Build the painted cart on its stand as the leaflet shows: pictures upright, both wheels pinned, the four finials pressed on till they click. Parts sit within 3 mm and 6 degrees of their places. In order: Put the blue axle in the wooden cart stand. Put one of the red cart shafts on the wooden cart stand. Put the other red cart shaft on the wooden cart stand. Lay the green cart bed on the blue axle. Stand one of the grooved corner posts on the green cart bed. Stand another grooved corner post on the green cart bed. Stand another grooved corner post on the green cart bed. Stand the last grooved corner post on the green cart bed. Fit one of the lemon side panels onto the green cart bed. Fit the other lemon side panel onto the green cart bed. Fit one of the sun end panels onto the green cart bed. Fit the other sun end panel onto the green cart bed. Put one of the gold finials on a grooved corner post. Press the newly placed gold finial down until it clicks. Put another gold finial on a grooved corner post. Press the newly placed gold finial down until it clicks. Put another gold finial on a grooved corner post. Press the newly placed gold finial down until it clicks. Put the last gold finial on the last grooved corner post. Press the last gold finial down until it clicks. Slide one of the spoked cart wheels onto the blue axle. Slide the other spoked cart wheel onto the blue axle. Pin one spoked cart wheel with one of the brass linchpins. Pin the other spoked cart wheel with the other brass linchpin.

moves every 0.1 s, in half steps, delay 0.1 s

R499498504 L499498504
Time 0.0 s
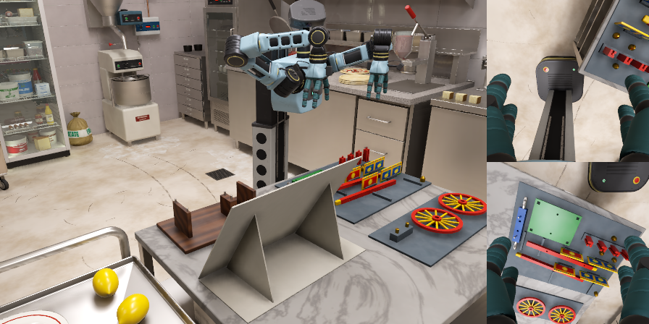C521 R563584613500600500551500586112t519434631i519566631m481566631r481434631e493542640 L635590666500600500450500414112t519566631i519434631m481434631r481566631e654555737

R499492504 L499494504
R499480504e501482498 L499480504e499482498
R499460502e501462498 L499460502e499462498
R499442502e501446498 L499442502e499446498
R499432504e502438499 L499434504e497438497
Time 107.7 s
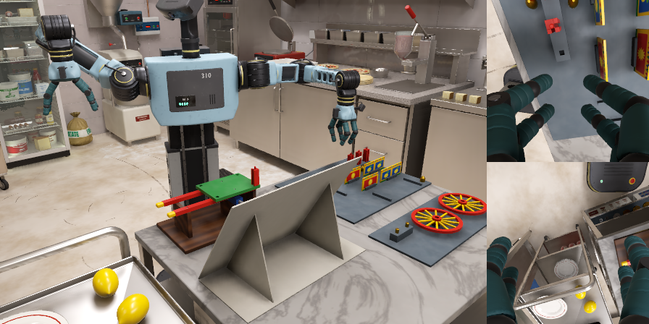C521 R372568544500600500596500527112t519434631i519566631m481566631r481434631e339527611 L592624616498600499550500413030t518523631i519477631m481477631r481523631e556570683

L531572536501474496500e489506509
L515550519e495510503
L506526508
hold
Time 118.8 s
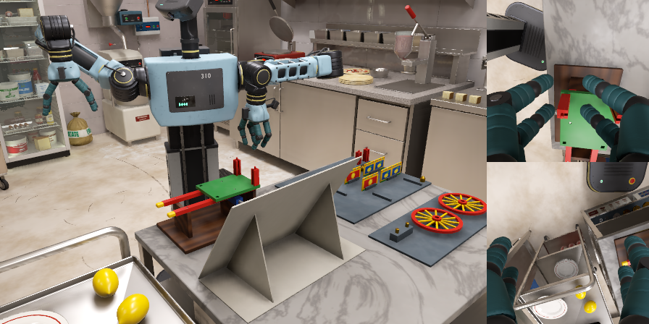C521 R372568543500600500596499527112t519434631i519566631m481566631r481434631e340527611 L512604564494599510559511420029t518522631i519478631m481478631r481522631e575553611

L660498587510500503500
L660508585
L660516585506500500500
L660522585
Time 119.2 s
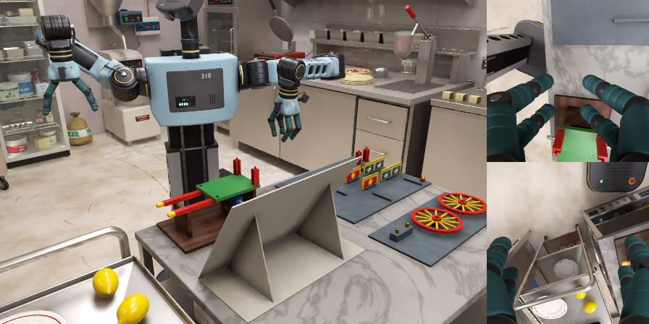C521 R372568543500600500596499527112t519434631i519566631m481566631r481434631e340527611 L537603577492599514559516421029t518522631i519478631m481478631r481522631e579560638

L659528589503498497500e469544641
L653532595499498496500e458542636
L650538601497498495500e450538627
L643542607495500494500e442520618
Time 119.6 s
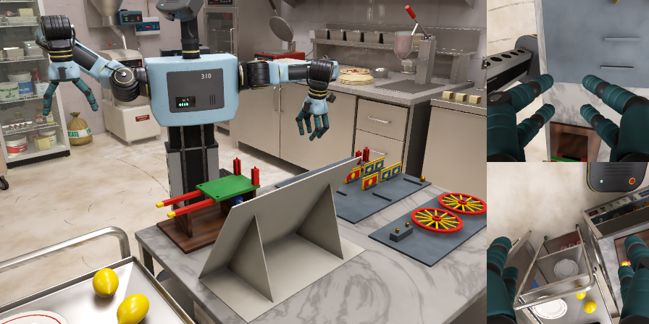C521 R372568543500600500596500527112t519434631i519566631m481566631r481434631e340527611 L561607590491599514560516422029t518522631i519478631m481478631r481522631e574566659

L640544612494500492500e436504610
L636542618492500491500
L633546621492500491500
L629550622490500491500
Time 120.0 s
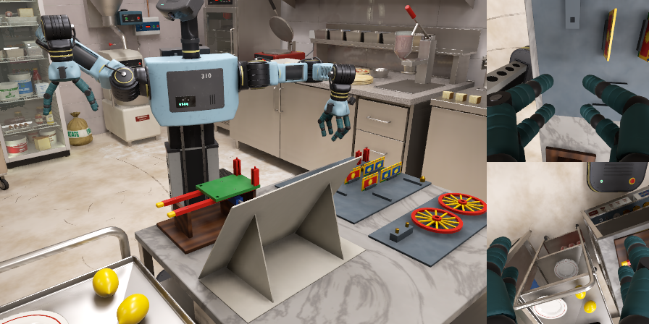C521 R372568543500600500596500527112t519434631i519566631m481566631r481434631e339527611 L583614606493599509560512421029t518522631i519478631m481478631r481522631e564567675

L622558615491500489500e448504556
L610568608489500488500e456510543
L590578589491500489500e469514528
L564584565492500491500e478516518
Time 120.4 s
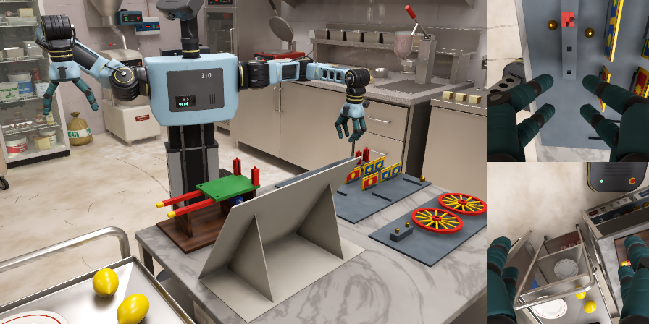C521 R372568544500600500596500527112t519434631i519566631m481566631r481434631e340527611 L601623623497600503561505421029t518522631i519478631m481478631r481522631e557568683

L538576540
L519552520
L506528508
hold
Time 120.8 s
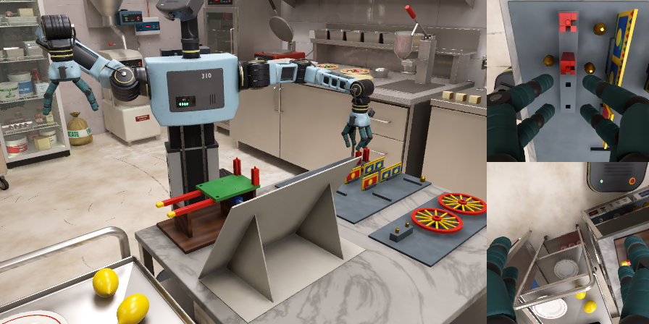C521 R372568544500600500596500527112t519434631i519566631m481566631r481434631e340527611 L608634629499600501561501421029t518522631i519478631m481478631r481522631e556570684

L499504502
hold
hold
hold
hold
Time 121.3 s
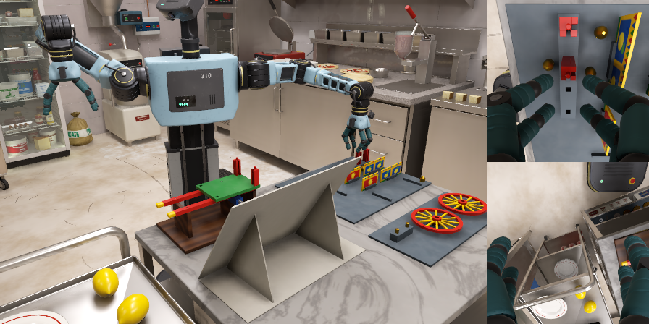C521 R372568544500600500596500527112t519434631i519566631m481566631r481434631e340527611 L608635629500600501561501421029t518522631i519478631m481478631r481522631e556570684

L497498497
hold
hold
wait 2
L500522500t500499500i500504499m500503499r500497499
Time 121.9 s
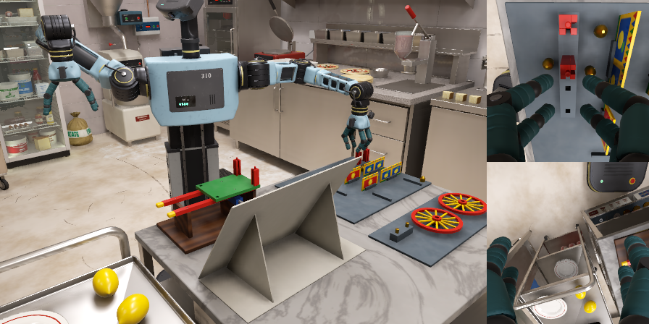C521 R372568544500600500596500527112t519434631i519566631m481566631r481434631e340527611 L608635629500600501561501421029t518522631i519478631m481478631r481522631e556570684

L501544502t500495499i500509498m500508498r500492498
L501562502t500499500i500504499m500503499r500497499
L499568502i500498501m500499501r500502501e507514492
L500560500i500495501
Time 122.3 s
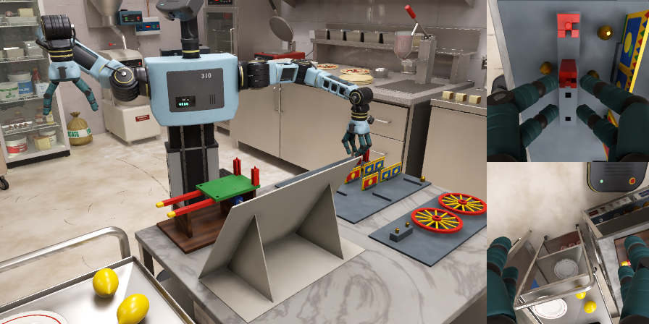C521 R372568544500600500596500527112t519434631i519566631m481566631r481434631e340527611 L608643629499600501561501421022t518520630i519482630m481482630r481518630e557570683

L500544500499500498500i500496501m500497501
L498526499
hold
hold
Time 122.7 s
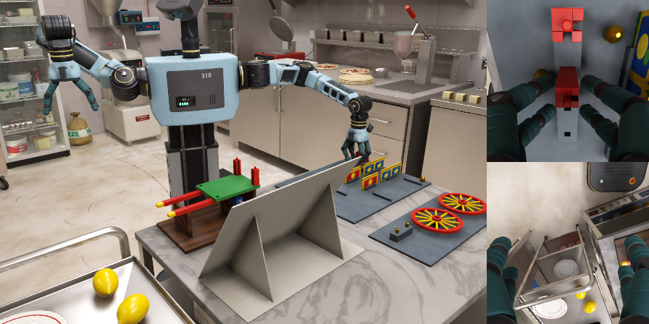C521 R372568544500600500596500527112t519434631i519566631m481566631r481434631e339527611 L608649629500600500561500421026t518521631i519479631m481479631r481521631e558572682

hold
hold
Lt500489500i500511500m500511500r500489500
Lt500497499i500506498m500506498r500494498
Lt500497500i500504500m500504500r500496500
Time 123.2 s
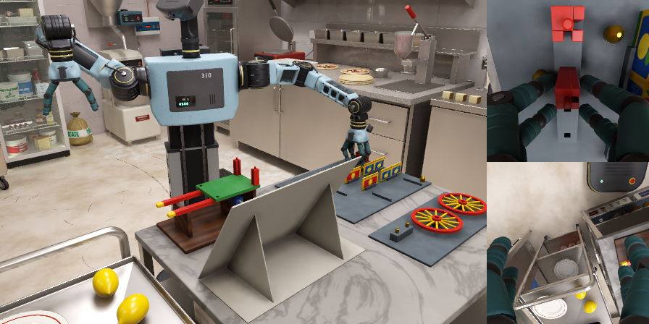C521 R372568544500600500596500527112t519434631i519566631m481566631r481434631e339527611 L608649629500600500561500421016t518515631i519484631m481484631r481516631e558572682

Lm500505500r500495500
Lt500501501m500503501r500497501
Lm500504500r500496500
Lt500496499i500507498m500505498r500494498
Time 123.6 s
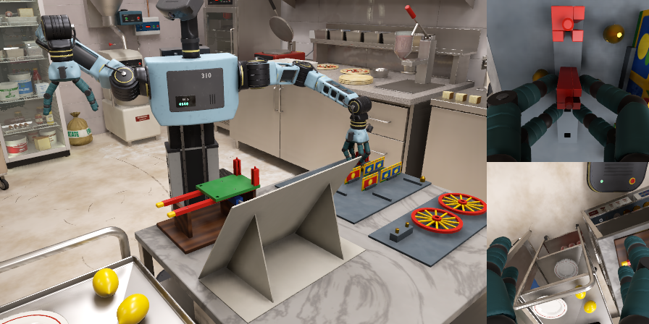C521 R372568544500600500596500527112t519434631i519566631m481566631r481434631e339527611 L608649629500600500561500421018t518518631i519484631m481488631r481512631e558572682

Lt500489496i500517494m500514494r500486494
Lt500495500i500501500m500501500r500499500
Lt500496499i500507498m500504499r500496499
Lt500490496i500516493m500511495r500489495
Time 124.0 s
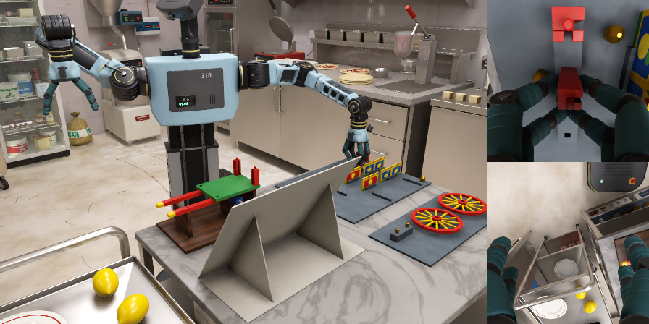C521 R372568544500600500596500527112t519434631i519566631m481566631r481434631e339527611 L608649629500600500561500421014t518515631i519485631m481492629r481508630e558572682

Lt500486493i500525487m500519489r500480489
Lm500518490
Lt500486494i500525488m500518490
Lr500482490
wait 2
